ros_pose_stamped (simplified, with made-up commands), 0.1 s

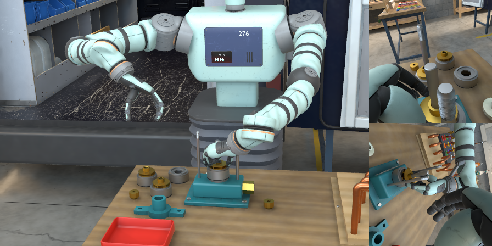R 535 -191 236, 42 4 -91, -9 100 0, 63, tips 13 1 104, 18 77 105, 3 77 105. L 507 -2 100, -58 -10 -81, -18 98 1, 25, tips 12 -13 104, 12 -64 105, 5 -38 52. Base. Camera 1831 192 673, -93 -19 -32, -19 98 -4
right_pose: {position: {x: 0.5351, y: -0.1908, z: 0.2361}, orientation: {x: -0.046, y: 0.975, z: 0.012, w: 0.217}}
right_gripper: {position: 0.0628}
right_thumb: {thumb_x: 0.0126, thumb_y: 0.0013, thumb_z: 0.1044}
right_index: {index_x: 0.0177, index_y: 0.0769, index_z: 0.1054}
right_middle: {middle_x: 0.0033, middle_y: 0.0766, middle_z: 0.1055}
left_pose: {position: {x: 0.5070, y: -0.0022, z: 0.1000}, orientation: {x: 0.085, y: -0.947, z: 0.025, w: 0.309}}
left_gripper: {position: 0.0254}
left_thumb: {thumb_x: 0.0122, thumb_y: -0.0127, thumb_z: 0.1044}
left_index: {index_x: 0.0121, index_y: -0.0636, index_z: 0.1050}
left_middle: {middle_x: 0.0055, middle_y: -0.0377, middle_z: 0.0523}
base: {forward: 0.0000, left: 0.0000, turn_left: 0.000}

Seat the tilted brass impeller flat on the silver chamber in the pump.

right_pose: {position: {x: 0.5353, y: -0.1909, z: 0.2363}, orientation: {x: -0.046, y: 0.975, z: 0.012, w: 0.217}}
right_gripper: {position: 0.0625}
right_thumb: {thumb_x: 0.0126, thumb_y: 0.0016, thumb_z: 0.1044}
right_index: {index_x: 0.0173, index_y: 0.0767, index_z: 0.1054}
right_middle: {middle_x: 0.0033, middle_y: 0.0768, middle_z: 0.1055}
left_pose: {position: {x: 0.5071, y: -0.0020, z: 0.1034}, orientation: {x: 0.086, y: -0.947, z: 0.025, w: 0.310}}
left_gripper: {position: 0.0100}
left_thumb: {thumb_x: 0.0129, thumb_y: -0.0327, thumb_z: 0.1005}
left_index: {index_x: 0.0146, index_y: -0.0443, index_z: 0.1003}
left_middle: {middle_x: 0.0055, middle_y: -0.0377, middle_z: 0.0522}
base: {forward: 0.0002, left: 0.0000, turn_left: 0.000}
